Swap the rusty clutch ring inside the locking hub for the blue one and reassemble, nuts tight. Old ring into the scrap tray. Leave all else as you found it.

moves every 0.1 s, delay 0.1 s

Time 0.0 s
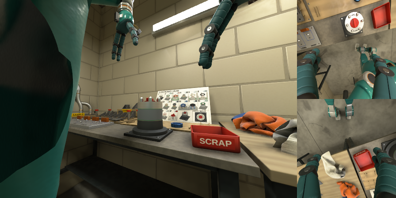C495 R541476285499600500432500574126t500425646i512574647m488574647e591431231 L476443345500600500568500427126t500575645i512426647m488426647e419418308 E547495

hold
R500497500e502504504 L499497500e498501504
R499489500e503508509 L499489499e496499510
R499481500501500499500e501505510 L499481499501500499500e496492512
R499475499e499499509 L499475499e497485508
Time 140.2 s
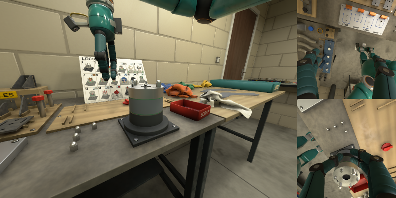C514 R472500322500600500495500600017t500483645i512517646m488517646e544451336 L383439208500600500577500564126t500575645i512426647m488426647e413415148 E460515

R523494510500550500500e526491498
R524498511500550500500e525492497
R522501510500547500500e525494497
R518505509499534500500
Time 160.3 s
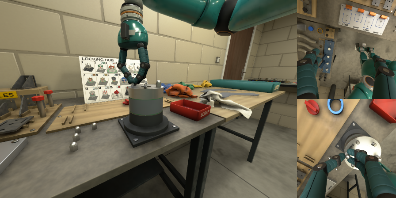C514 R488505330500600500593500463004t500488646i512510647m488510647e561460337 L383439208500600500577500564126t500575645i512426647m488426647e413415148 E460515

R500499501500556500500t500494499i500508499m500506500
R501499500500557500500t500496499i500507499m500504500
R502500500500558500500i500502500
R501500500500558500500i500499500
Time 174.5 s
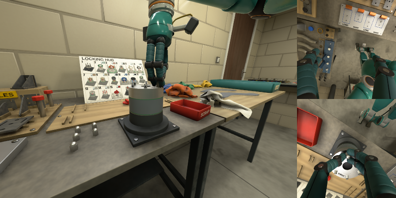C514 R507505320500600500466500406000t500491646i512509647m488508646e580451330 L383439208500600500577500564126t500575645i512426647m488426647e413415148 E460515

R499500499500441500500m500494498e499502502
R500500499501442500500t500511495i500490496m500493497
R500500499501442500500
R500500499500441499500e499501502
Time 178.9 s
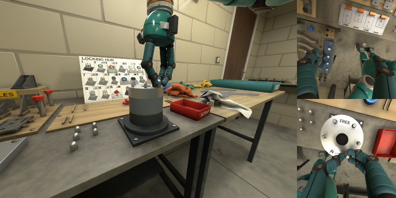C514 R506505319500600500572500569004t500488646i512509647m488510647e580447330 L383439208500600500577500564126t500575645i512426647m488426647e413415148 E460515

Ri500501500m500495500
R500500500t500504499i500498500m500499500
Rt500508497i500495499m500498498
Rt500509496i500493497m500497497
R500500500500496500500i500494498m500496498
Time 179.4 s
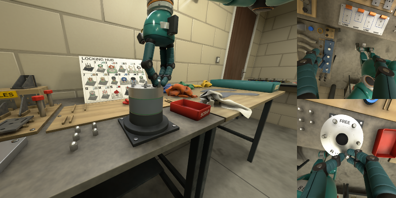C514 R506505319500600500572500569002t500489646i512509646m488508647e580447330 L383439208500600500577500564126t500575645i512426647m488426647e413415148 E460515

R501500500500476500500t500508497m500495498
R501499500500454500500
R502499500500444500500i500494498
R502500500500442500500t500509497m500495498
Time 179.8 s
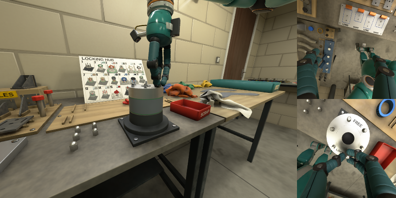C514 R506505318500600500533500594001t500489646i512508646m488507646e580448330 L383439208500600500577500564126t500575645i512426647m488426647e413415148 E460515

R502500500500442500500t500510496i500493498m500494498e502500499
R502500501500443500500t500511495i500492497m500493497
R502500501500443500500
R502500501500442500500
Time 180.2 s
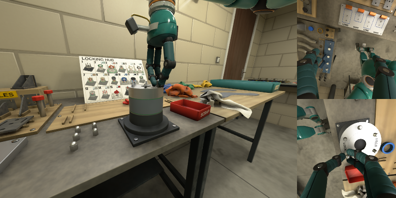C514 R507505319500600500449500586001t500490646i512508647m488507646e581448330 L383439208500600500577500564126t500575645i512426647m488426647e413415148 E460515

R501500502500442499500e501500500
R501500502500443499500
R501499502500443500500
R501500502500442500500
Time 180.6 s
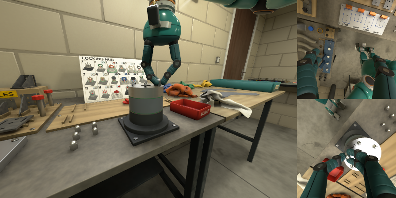C514 R507504319500600500401500517000t500490645i512508647m488507646e581449330 L383439208500600500577500564126t500575645i512426647m488426647e413415149 E460515

R500500502500442500500
R500500502500443500500
R499500501500443500500e499501501
R499500501501442499500
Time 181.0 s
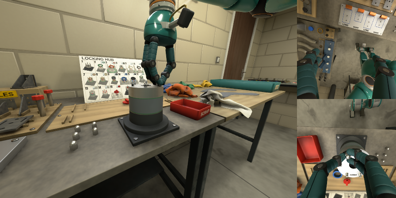C514 R507505320500600500424499435000t500490645i512508647m488507646e581451330 L383439208500600500577500564126t500575645i512426647m488426647e413415148 E460515

R499500501501442500500
R499500501500442500500
R499499500500442500500e498501502
R499499500500443500500
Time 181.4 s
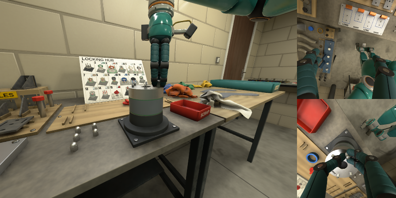C514 R507505320500600500501500400000t500490645i512508647m488507646e580453331 L383440208500600500577500564126t500575645i512426647m488426647e413415148 E460515

R500500500500442500500
R500500499501442500500t500509496i500491495e498501501
R500500499501442500500
R500499499500447500500
